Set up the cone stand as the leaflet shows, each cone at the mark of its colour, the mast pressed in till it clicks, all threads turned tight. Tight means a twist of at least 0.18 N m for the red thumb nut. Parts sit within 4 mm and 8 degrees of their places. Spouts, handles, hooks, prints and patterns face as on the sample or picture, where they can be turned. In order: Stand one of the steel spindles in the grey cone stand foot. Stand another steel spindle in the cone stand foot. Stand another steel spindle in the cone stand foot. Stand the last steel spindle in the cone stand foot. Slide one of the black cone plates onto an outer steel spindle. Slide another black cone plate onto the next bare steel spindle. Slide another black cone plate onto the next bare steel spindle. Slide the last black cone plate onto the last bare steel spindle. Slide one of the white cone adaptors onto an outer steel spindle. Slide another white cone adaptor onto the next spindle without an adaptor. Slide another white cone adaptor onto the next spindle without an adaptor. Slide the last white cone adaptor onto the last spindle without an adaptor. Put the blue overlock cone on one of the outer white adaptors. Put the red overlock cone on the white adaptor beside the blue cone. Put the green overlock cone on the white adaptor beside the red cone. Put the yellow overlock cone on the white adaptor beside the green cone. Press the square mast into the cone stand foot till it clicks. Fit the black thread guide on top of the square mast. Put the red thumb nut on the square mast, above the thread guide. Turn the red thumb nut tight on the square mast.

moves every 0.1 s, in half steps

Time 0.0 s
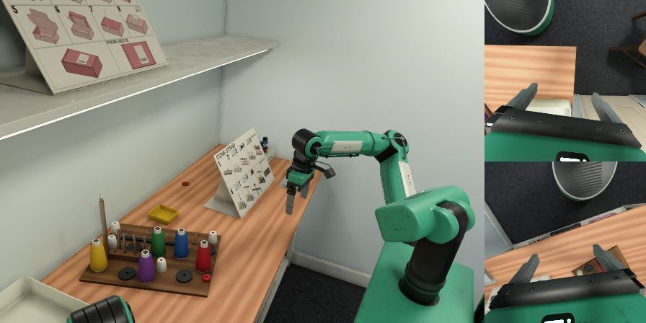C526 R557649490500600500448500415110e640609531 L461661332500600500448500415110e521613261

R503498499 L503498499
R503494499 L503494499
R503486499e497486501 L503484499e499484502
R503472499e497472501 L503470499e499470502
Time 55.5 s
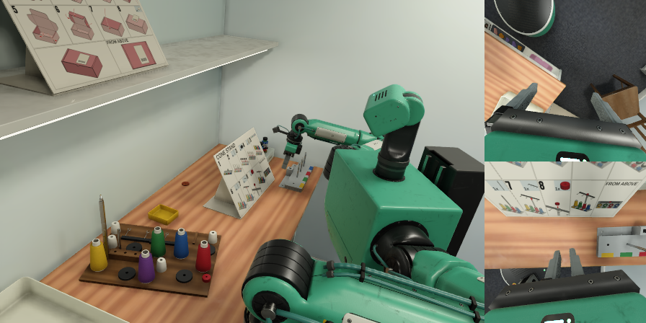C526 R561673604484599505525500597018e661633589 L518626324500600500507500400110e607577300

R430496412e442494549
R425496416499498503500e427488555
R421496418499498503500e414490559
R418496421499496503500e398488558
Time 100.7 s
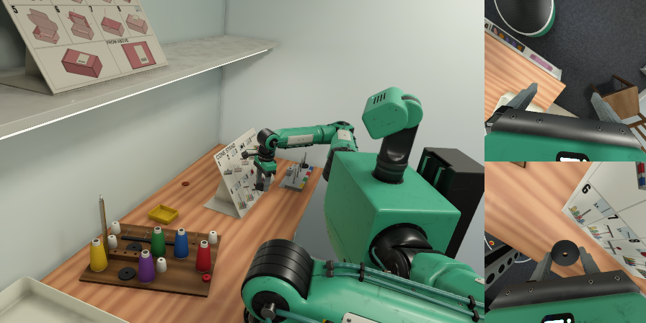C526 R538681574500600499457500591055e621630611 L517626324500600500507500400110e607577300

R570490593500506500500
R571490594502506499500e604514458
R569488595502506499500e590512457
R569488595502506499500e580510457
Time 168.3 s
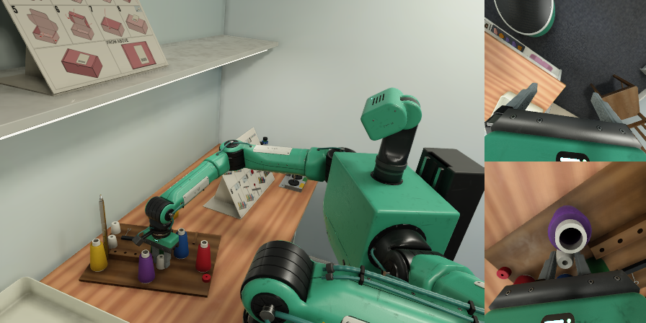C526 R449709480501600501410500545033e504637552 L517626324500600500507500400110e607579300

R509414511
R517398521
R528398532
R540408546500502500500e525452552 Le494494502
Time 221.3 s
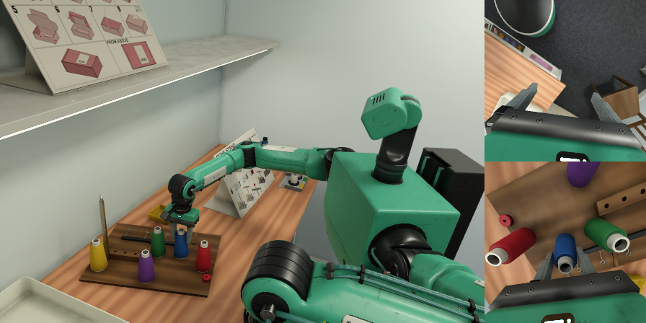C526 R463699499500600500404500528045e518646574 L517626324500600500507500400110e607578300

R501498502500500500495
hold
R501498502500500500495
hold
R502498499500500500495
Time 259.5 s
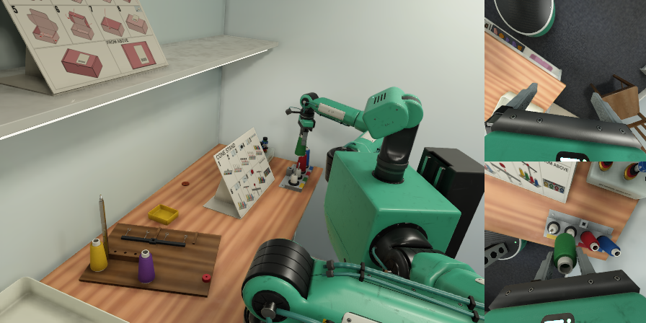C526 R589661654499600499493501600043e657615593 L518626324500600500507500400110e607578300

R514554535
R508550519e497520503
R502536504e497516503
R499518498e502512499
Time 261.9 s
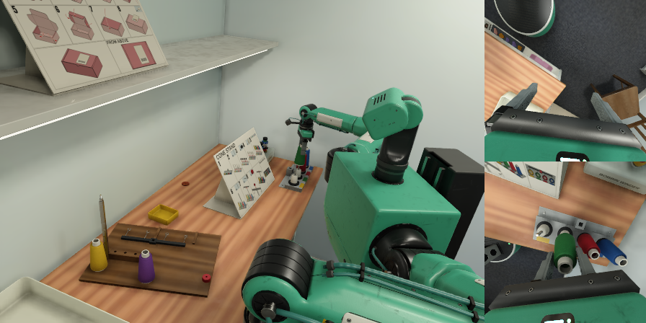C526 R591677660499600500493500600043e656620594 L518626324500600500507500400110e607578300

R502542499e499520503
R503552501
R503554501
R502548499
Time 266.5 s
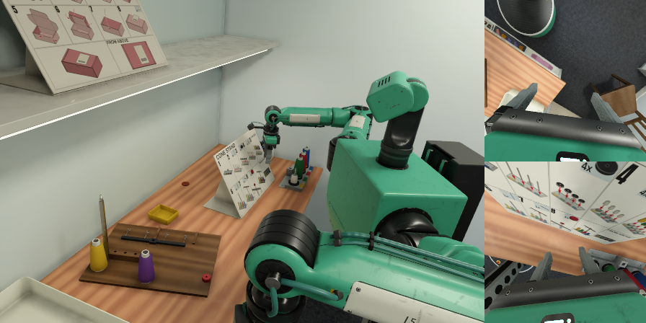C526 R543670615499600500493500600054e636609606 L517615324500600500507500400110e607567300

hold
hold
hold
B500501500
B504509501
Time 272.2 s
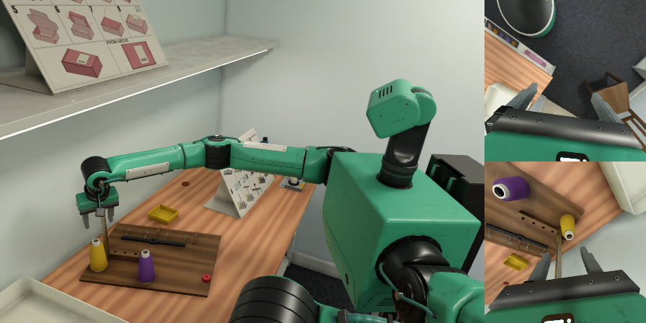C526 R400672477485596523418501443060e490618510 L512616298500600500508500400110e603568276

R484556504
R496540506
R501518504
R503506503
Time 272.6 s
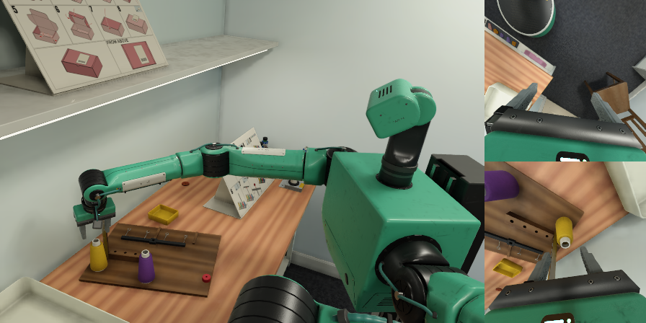C526 R397681477485596523418500443060e489622507 L512616298500600500508500400110e603568276

hold
hold
hold
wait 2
R504498505
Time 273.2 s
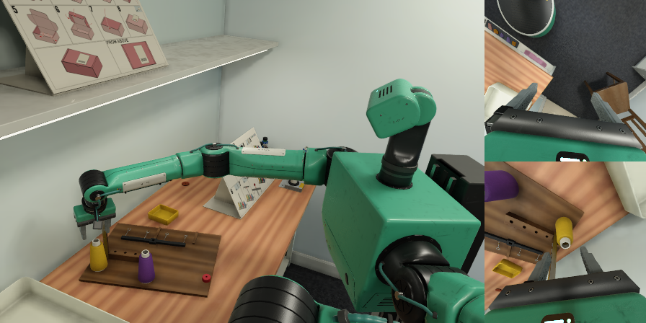C526 R397681477484596523418500443060e489622507 L512616298500600500508500400110e603568276

R505500507
hold
hold
R503496501
R503498501
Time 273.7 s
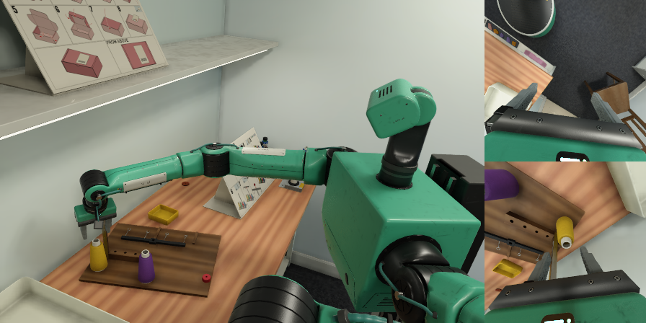C526 R398682478484596523418500443060e490622508 L512616298500600500508500400110e603568276

R502508499
R501522497499498498500
R501538497
R500552500500500500500
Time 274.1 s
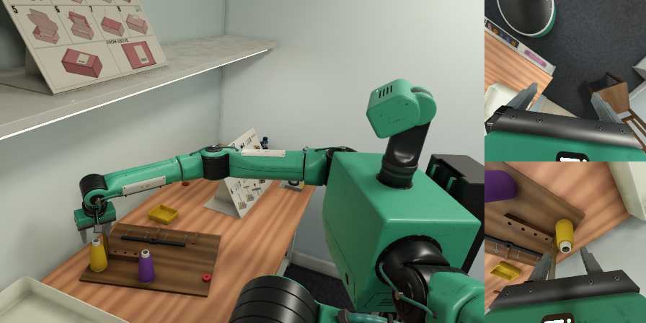C526 R398685477485596522418501443060e489625506 L512616298500600500508500400110e603568276

R501558502
R503554501
R503540501
R503528503
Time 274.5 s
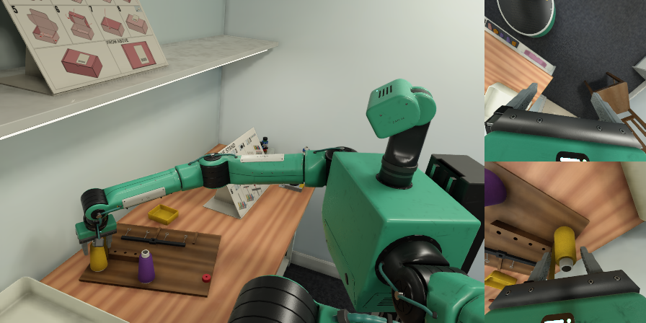C526 R397697477485596523418501443060e490630503 L512616298500600500508500400110e603568276

R503512503
hold
R503498501
R503498501500500500495
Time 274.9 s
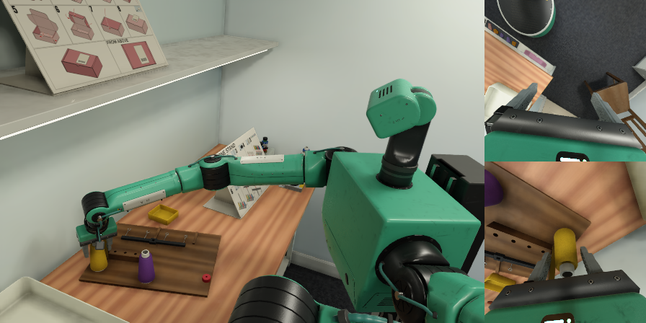C526 R397699477485596523418501443060e490631503 L512616298500600500508500400110e603568276

hold
hold
R503498503500500500495
hold
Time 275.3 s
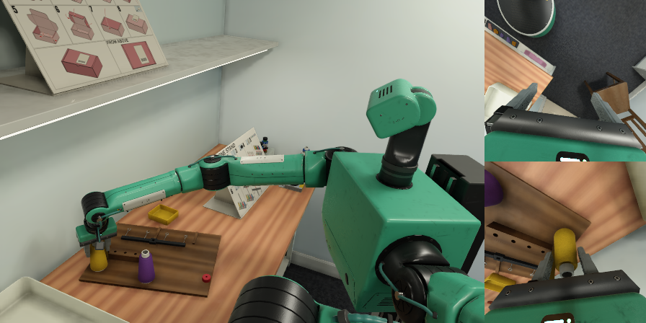C526 R397699477485596523418501443050e490631503 L512616298500600500508500400110e603568276

R503498501498500501495
R503498501
R503498503500500500495
hold
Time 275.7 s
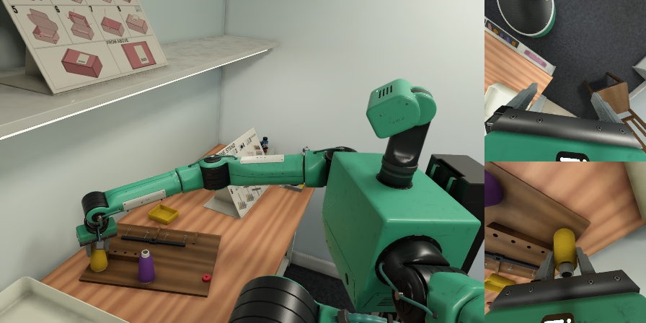C526 R397699477485596522418500443043e490631503 L512616298500600500508500400110e603568276

R503498501500500500495
hold
R503498501500500500495
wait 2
R503484503
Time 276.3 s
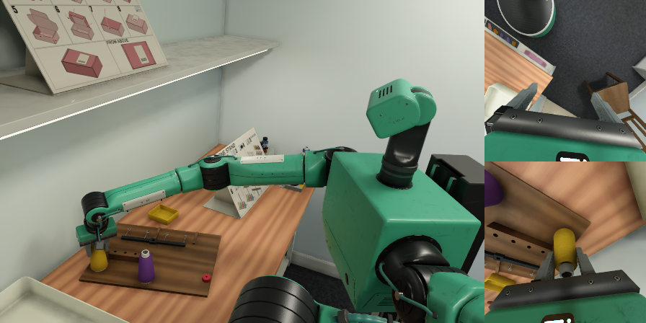C526 R397699477485596523418501443043e490631503 L512616298500600500508500400110e603568276

R503464503
R505434502
R507410502
R515394499
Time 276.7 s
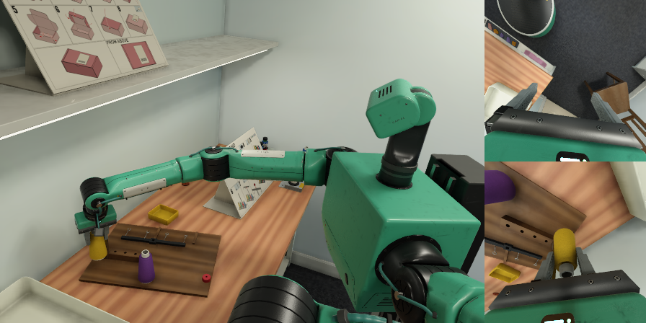C526 R398685477485596523418500443043e490625507 L512616298500600500508500400110e603568276

R525390497
R540394493500506500500
R558404490500510500500
R580430486500516500500
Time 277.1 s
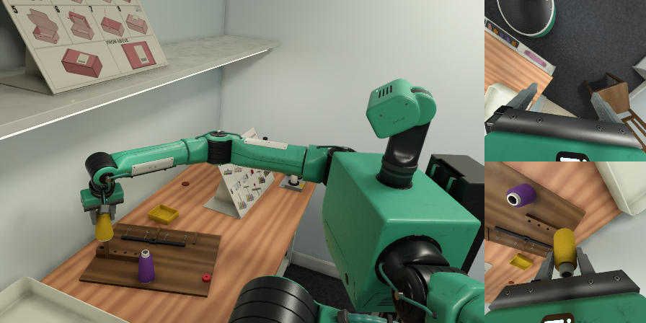C526 R407664475485596523415500447043e491615516 L512616298500600500508500400110e603568276

R599456483499520498500
R610482492499520498500
R614496505499520498500
R614502524497522499500
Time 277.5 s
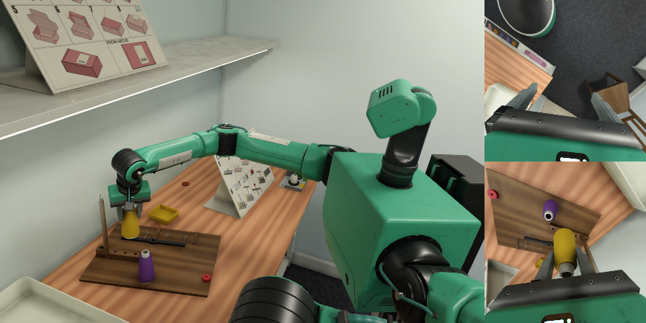C526 R430660474489596525409500459043e496613529 L512616298500600500508500400110e603568276

R610502541497522499500
R605502556499522498500e544486580 Le496496501
R598502565499522498500e550482579
R594502571499522498500e557490581
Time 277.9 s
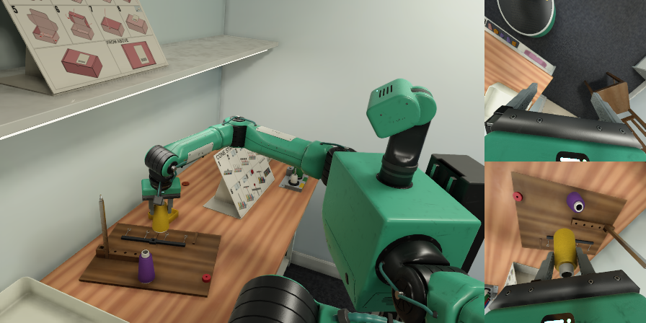C526 R451660486492596526403499474043e505611547 L512616298500600500508500400110e603568276

R590504577499520498500
R586502583499520498500
R583502586499522498500
R580502589499522498500
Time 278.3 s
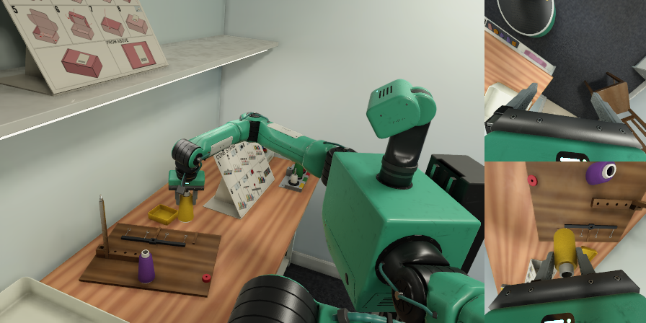C526 R468661503497596527401500489043e520612564 L512615298500600500508500400110e603568276

R575502589501522497500
R575502589501522497500
R574500587500520500500
R574500587500520500500
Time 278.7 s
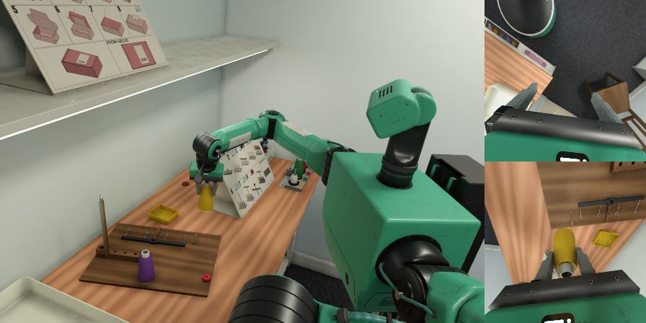C526 R484661521501596527400500504043e539613577 L512616298500600500508500400110e603568276

R574500587500520500500
R574500587500520500500
R575500589500522500500
R575500589501522497500
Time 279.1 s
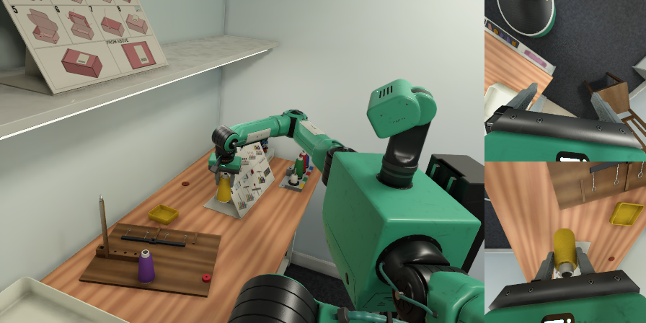C526 R499662540505596526402500519043e563614587 L512615299500600500508500400110e603568276

R573500588501520497500
R572500586500520500500
R574500585500520500500
R574498587500520500500
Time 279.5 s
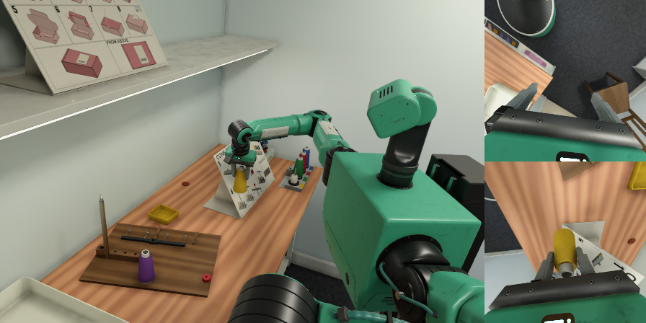C526 R515662558509596525406501533043e588613590 L512615299500600500508500400110e602568276

R574498587502520499500
R573498588502520499500e603500488
R573500588502520499500e599504483
R574500585500520500500e592498477
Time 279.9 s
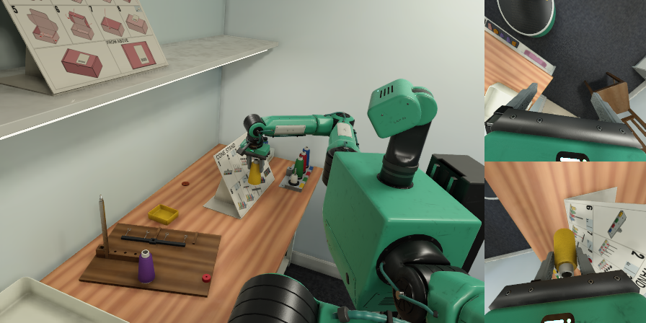C526 R530663577513596523412501547043e610613587 L512615299500600500508500400110e602568276

R574500585500520500500e589484474
R574500587502520499500e575484473
R572498586502520499500e569492473
R573498588502522499500e563498474
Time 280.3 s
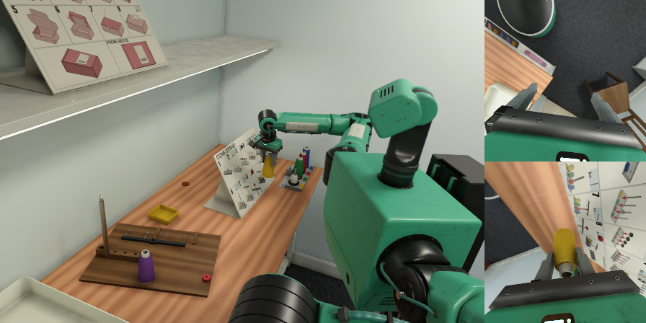C526 R543663593516596521418501558043e627610582 L512615299500600500508500400110e602568276

R572498586500520500500e556498474
R574500585500520500500e546496476
R574500585502520499500e541496478
R574500585502520499500e533498481
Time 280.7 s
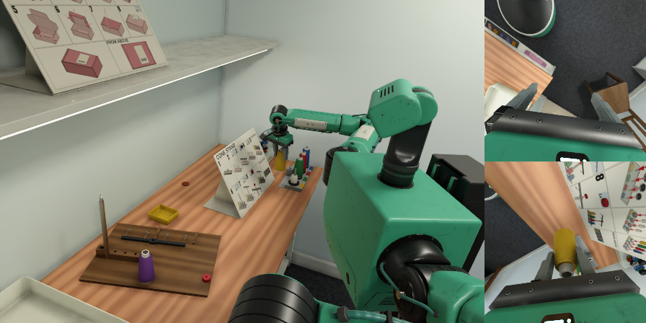C526 R560663613520596518429501571043e638610576 L512615299500600500508500400110e602568276

R574500585500520500500e528496483
R574502587500520500500e519500488
R571504584502518499500e512502493
R566508577502516499500
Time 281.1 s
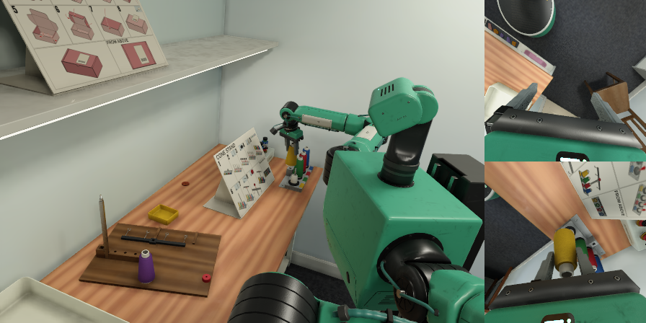C526 R576664632522596515440501580043e642610574 L512615299500600500508500400110e602567276

R556512566502510499500
R547518555
R536526544e500514500
R523530526e500514500
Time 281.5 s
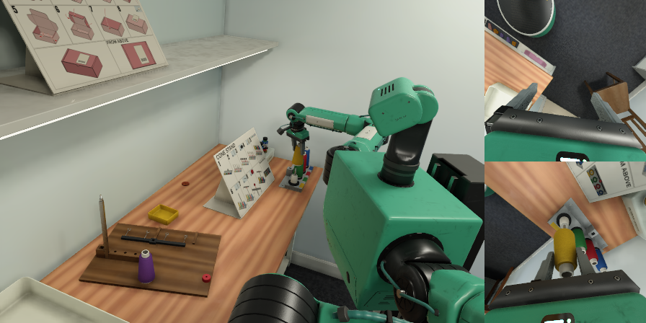C526 R585670643522596515443501582043e642610574 L512616299500600500508500400110e602567276

R508528510e500512500
R502516499e500504500
Re500502500
R501498497
hold
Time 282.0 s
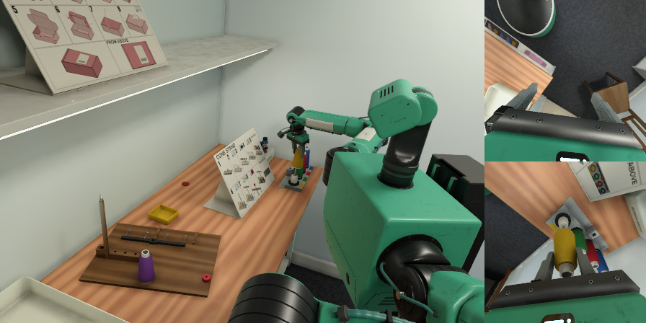C526 R585673643523596515443501582043e642612574 L512615299500600500508500400110e602568276

hold
hold
hold
R500498496
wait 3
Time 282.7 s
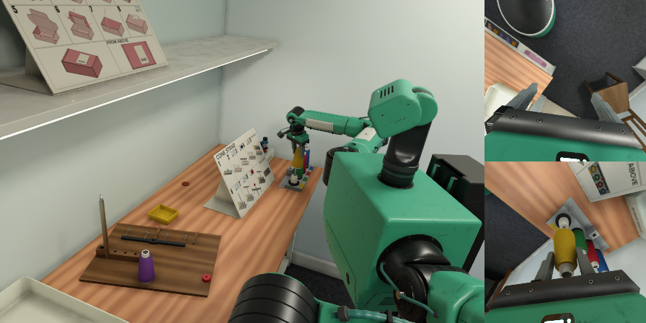C526 R585673643523596515443501582043e642612574 L512615299500600500508500400110e602568276

R497500497
R494504496
R496508495
R499508496
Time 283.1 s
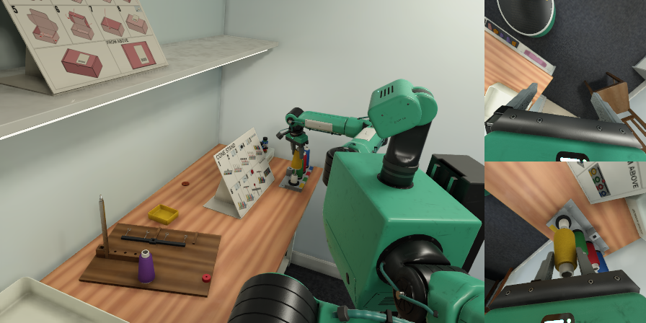C526 R584675642523596515443501582043e642612574 L512615299500600500508500400110e602568276

R499510498
R500512500
R502522499
R502536499
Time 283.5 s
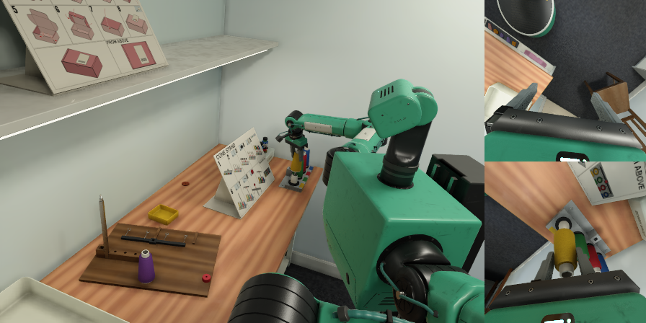C526 R584679642523596515443501582043e641612574 L512615299500600500508500400110e602568276

R502548499e496520501 Le500498500
R503556501
R503556501501500502500
R502548499
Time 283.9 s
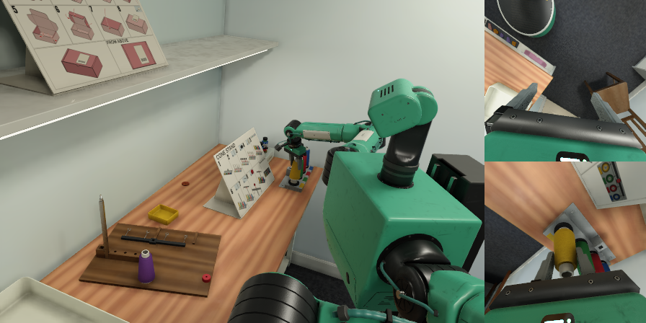C526 R584691642522596515443500582043e640616575 L512615299500600500508500400110e602567276

R501534497
R501520497e498510501
R502508499e500510500
hold
